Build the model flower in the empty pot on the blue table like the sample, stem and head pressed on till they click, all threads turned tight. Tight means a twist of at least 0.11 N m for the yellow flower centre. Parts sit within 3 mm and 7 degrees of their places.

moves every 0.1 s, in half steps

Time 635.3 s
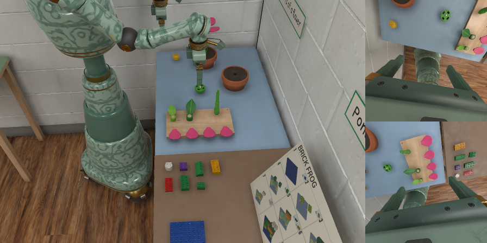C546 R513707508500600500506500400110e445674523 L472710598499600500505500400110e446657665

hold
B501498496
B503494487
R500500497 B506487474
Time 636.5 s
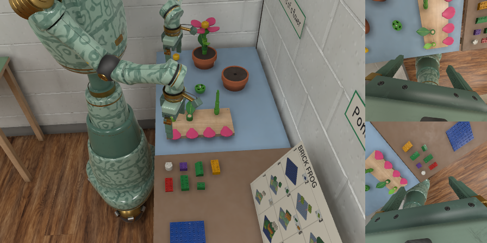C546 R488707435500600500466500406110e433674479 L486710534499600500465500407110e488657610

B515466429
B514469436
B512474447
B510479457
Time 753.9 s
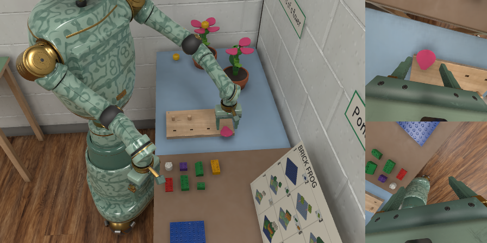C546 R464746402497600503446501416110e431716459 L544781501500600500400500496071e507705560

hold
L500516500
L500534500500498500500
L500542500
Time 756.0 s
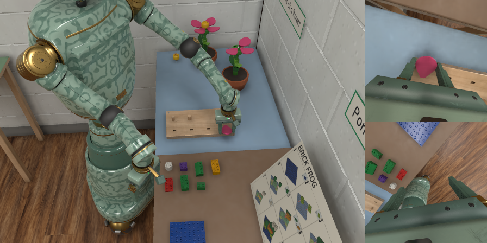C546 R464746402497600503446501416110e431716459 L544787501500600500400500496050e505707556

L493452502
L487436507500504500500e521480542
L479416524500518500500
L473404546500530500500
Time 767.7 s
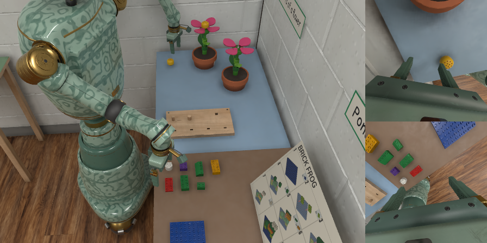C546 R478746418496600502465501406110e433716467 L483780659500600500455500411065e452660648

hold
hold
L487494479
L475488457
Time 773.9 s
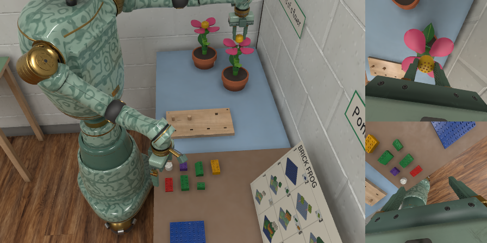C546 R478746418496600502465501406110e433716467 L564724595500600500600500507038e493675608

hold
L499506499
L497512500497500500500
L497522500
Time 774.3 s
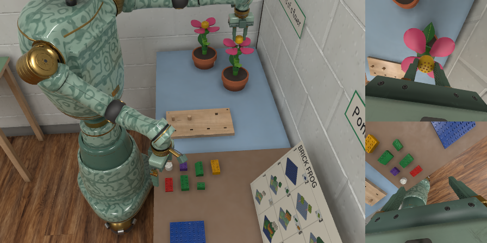C546 R478746418496600502465501406110e433716467 L564725595500600500600500507038e493675608

L499530501
L500532500
L500528500
L499516499
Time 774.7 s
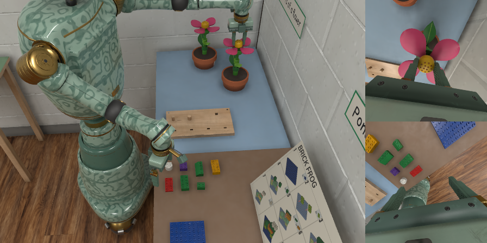C546 R478746418496600502465501406110e433716467 L564731595500600499600500507038e493678607

hold
hold
L503506500500546500500
L501504499500592500500
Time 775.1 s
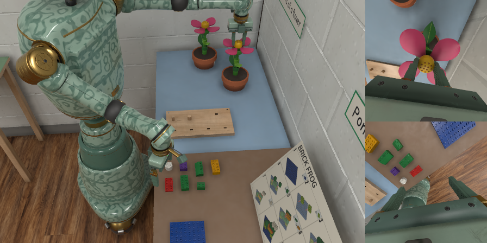C546 R478746418496600502465501406110e433716467 L564732595500600499600500504038e493678607

L501504499500614500500
L501504499499616499500
L501504499499616499500
L500504497499614499500
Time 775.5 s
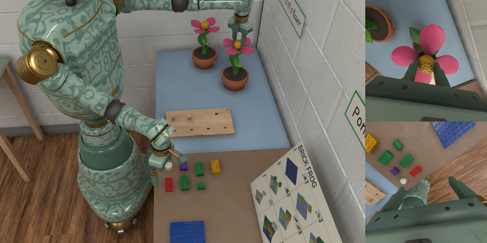C546 R477746418496600502465501406110e433716467 L564732595499600500565501424038e493679606

L500504497500614500500
L500504497500616500500
L500504497499616501500
L500504497499618501500
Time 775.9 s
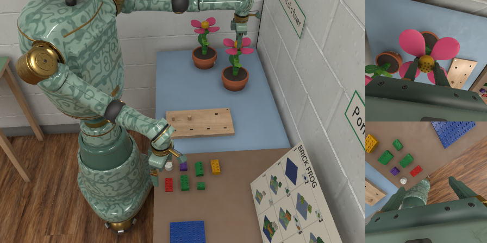C546 R478746418496600502465501406110e433716467 L564732595499600501489501401038e493679605

L500504497500618500500
L499504499500616500500
L499504499500616500500
L499504499500616500500
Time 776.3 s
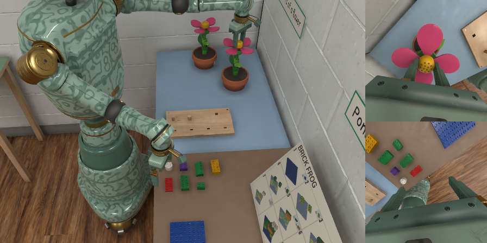C546 R478746418496600502465501406110e433716467 L564732595499600501418500442038e493680605

L499504499500616500500
L499504499500616500500
L499504499501616501500
L499504499501616501500
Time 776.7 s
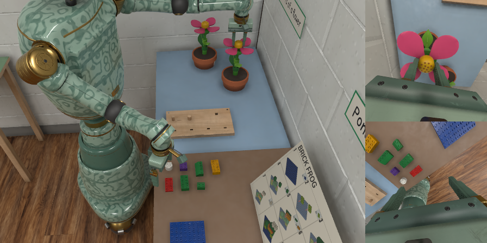C546 R478746418496600502465501406110e433716467 L564732595500600501402500521038e493681605

L499504499500616500500
L497504500500616500500
L497504500500616500500
L499504501500614500500
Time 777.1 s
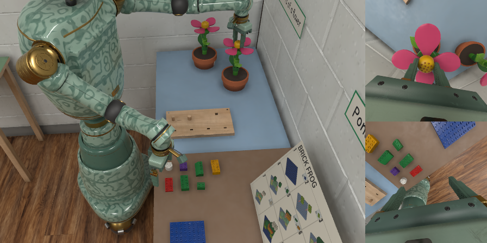C546 R478746418496600502465501406110e433716467 L564732595500600501450500586038e492682605

L500504500501616499500
L500504500501616499500
L500504500501616499500
L500504500500608500500
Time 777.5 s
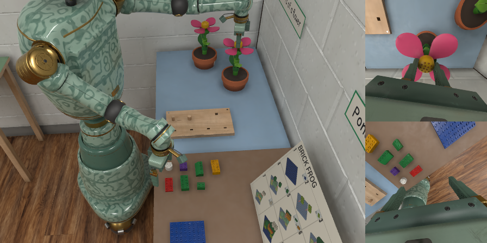C546 R478746418496600502465501406110e433716467 L564732595500600500519500598038e492682604

L500504500500570500500
L500504500499528499500
hold
hold
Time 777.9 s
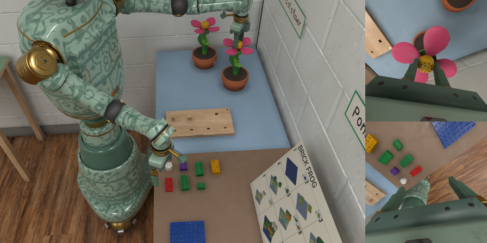C546 R478746418496600502465501406110e433716467 L564732595500600500557500582038e492682604

L500504500500500500512
hold
hold
hold
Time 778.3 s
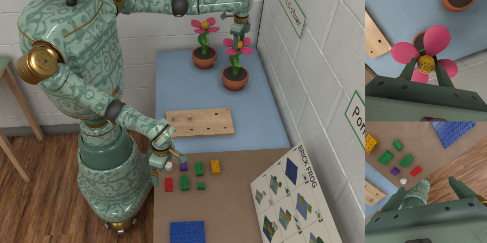C546 R478746418496600502465501406110e433716467 L564733595500600500557500582050e492683604

L499498501499492499500
L500498500500452500500
L500496500500410503500e503490500
L499496499500386503500
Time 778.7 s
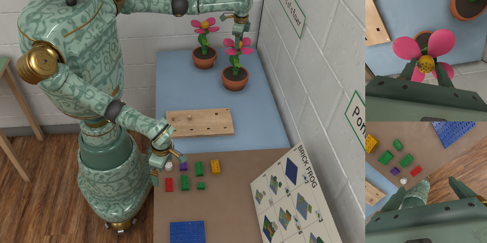C546 R478746418496600502465501406110e433716467 L564732595500600500528500596050e493682604

L499498501500380500500
L500498500500382500500
L500500500500382500500
L499500499499382501500
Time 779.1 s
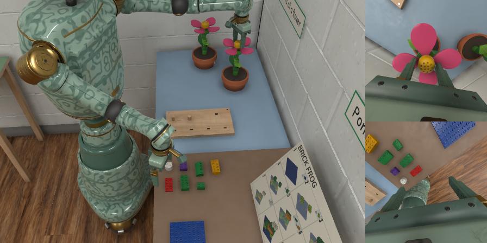C546 R478746418496600502465501406110e433716467 L564732595500600500455500589050e493681605

L497500500499380501500
L499498501500380500500
L500498500500380500500
L499498499500382500500
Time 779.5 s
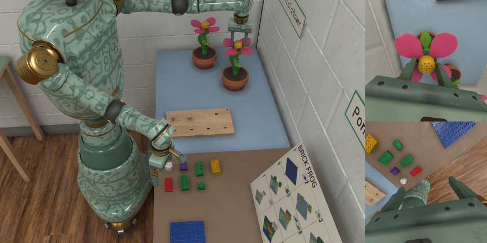C546 R478746418496600502465501406110e433716467 L564732595500600500403500523050e493681605

L499498499499380501500
L499500501499380501500
L500498500500382500500
L500498500500382500500
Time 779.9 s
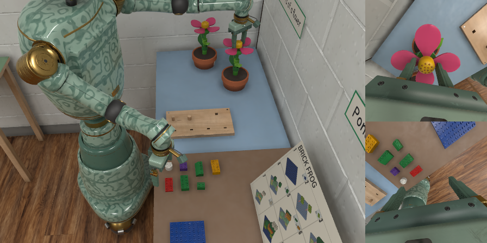C546 R478746418496600502465501406110e433716467 L564732595500600500426500433050e493681605

L499498501499382501500e502490504
L499500501499380501500
L499500501500380500500
L499498499500382500500
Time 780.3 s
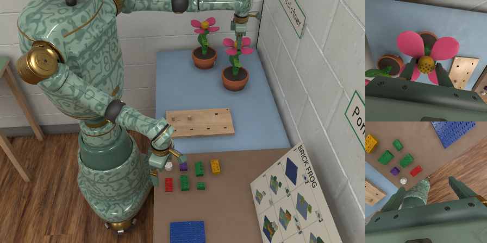C546 R478746418496600502465501406110e433716467 L564732595500600500503500400050e493680606

L499498499499380501500
L499498499499380501500
L500500500500380500500
L499500501500380500500
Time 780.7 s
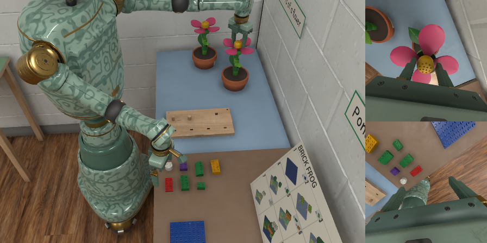C546 R478746418496600502465501406110e433716467 L564732595499600500578501438050e493679606

L499498501500382500500
L497498500500382500500
L499498499500390500500
L500500500500428500500
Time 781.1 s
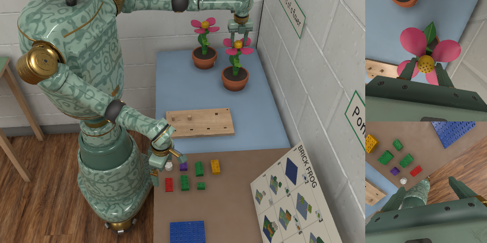C546 R478746418496600502465501406110e433716467 L564732595499600501599501517050e493679606

L500500500500472500485
hold
hold
hold
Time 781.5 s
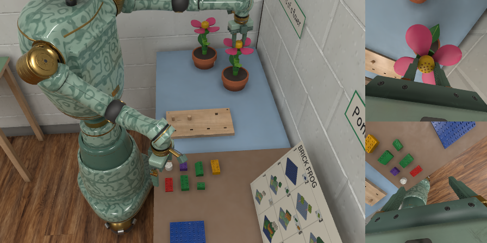C546 R478746418496600502465501406110e433716467 L564732595499600501596501529039e493678606

L499498501500508500500
L499498501500548500495
L499498499500592500500
L499498499501614499500
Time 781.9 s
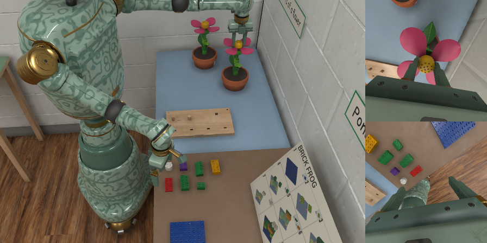C546 R478746418496600502465501406110e433716467 L564732595499600500600501496039e493679606

L500498500499620499500
L499498501500620500500
L500498500501618499500
L500498500501618499500
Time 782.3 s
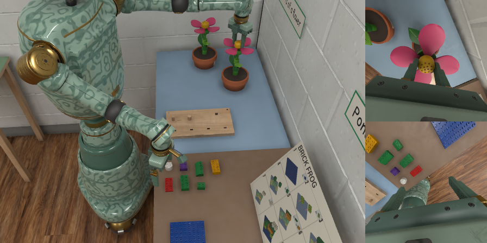C546 R478746418496600502465501406110e433716467 L564732595499600500562501422039e493680606

L500498500500620500500
L500498500500620500500
L500498500500620497500
L500498500500620497500e500498506
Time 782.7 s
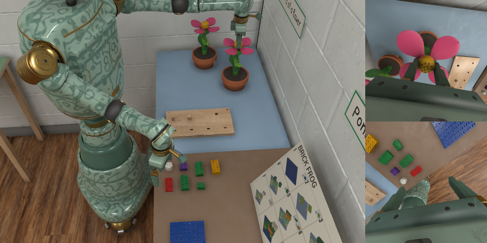C546 R478746418496600502465501406110e433716467 L564732595499600500491500400039e493681605

L500498500500622500500
L500498500500620500500
L499498499501620499500
L499498499500620497500
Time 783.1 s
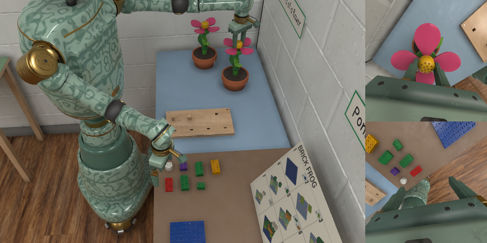C546 R478746418496600502465501406110e433716467 L564732595499600500412499452039e493680605

L499498499499620499500
L500498497500618500500
L500498497501618499500
L499498499499620499500
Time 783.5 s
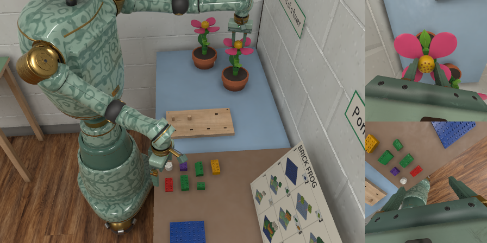C546 R478746418496600502465501406110e433716467 L564732595499600501406499535039e493681604

L499498499499622499500
L499498499499620499500
L499498499500620500500
L499498499500620500500
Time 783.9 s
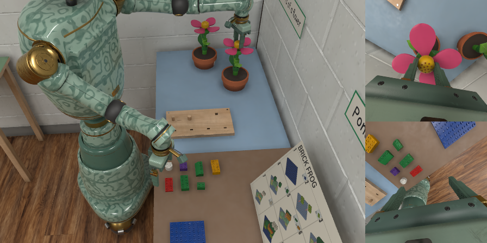C546 R478746418496600502465501406110e433716467 L564732595499600501467499595039e493682604

L499498499499618499500
L499498499499618499500
L499498499499612499500
L499498499499572499500
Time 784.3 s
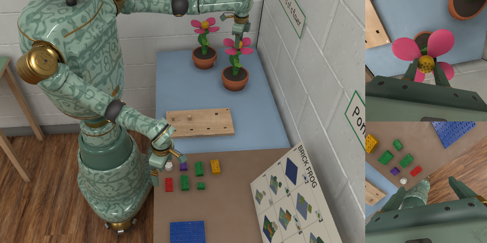C546 R478746418496600502465501406110e433716467 L564732595499600501540499591039e493682604

hold
L500498500499504501500
hold
L499498499
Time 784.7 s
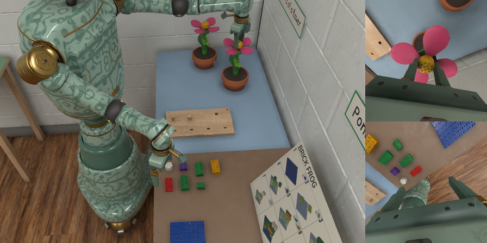C546 R478746418496600502465501406110e433716467 L564732595499600501559500580039e493682603

L499498499499500499511
hold
L499498499500500500500
hold
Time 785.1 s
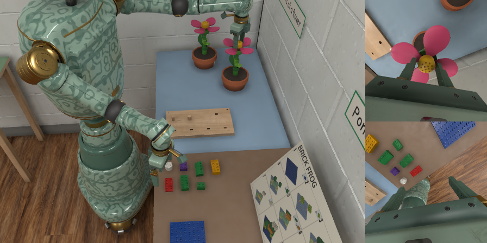C546 R478746418496600502465501406110e433716467 L564732595500600500559500580050e493682604

L499500501500492500500
L499500501500452500500
L499500501500408500500
L500498500500384500500e502492504
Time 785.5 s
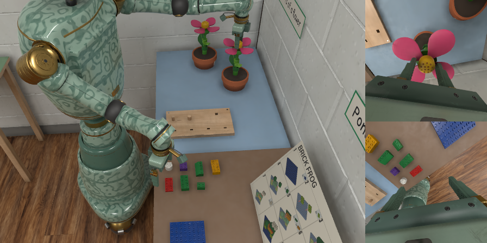C546 R478746418496600502465501406110e433716467 L564733595500600500530500595050e493682604

L500498500500380500500
L499498501500380500500
L497498500499380501500
L499498499499380501500
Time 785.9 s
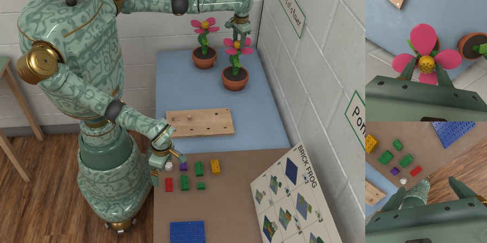C546 R478746418496600502465501406110e433716467 L564732595499600500446499584050e493681605

L500498500500380500500
L500500500500380500500
L499500501500380500500
L499498499500382500500
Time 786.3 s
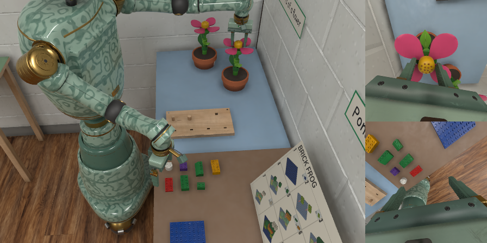C546 R478746418496600502465501406110e433716467 L564733595500600500401499513050e493681605

L499498499500380500500
L500498500499380501500
L499500501499380501500
L497500500500380500500
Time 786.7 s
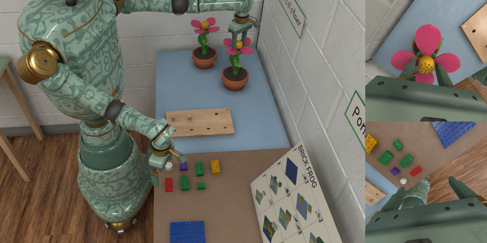C546 R478746418496600502465501406110e433716467 L564732595499600500426499433050e493681605

L497500500500380500500
L500498500500380500500
L500498500499380501500e500490503
L500498500499378501500
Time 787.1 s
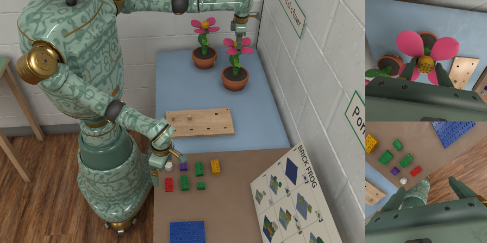C546 R478746418496600502465501406110e433716467 L564733595500600500503500400050e493680605

L499498501500380500500
L499498499500380500500
L497498500500380500500
L500498500500380500500
